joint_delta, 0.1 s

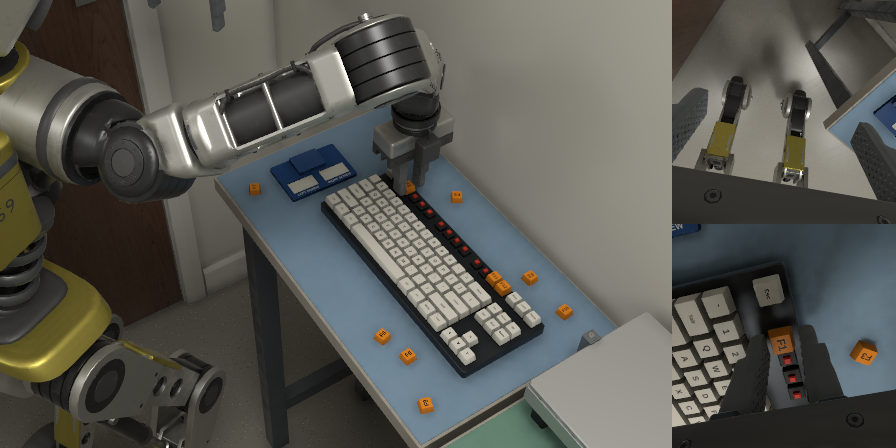R joints -38 130 4 103 -61 48 -45, 399 -400 39, 0 0 -100, 88 -47 0, 24. L joints 102 13 -82 92 103 -101 80, 404 -3 207, 0 0 -100, 0 -100 0, 110. Torso joints 389. Base. Camera -493 -780 1025, 58 33 -75, 50 -87 0

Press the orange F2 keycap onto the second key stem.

R538471495497488540404500 L500499500500500500500500 B500500500
